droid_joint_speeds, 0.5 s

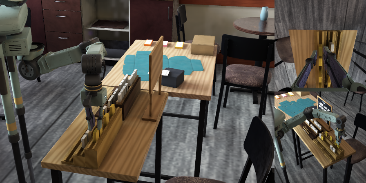R joints 27 111 88 70 71 99 15, 491 -537 156, 0 0 -100, -91 40 0, 19. Torso joints 584. Base. Camera 438 -1716 852, 16 89 -43, 98 -18 0

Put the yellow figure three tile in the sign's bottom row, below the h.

[-0.01, -0.03, 0.01, 0.04, 0.02, -0.03, -0.01, 0.85, 0.000, 0.000, 0.000, 0.000]
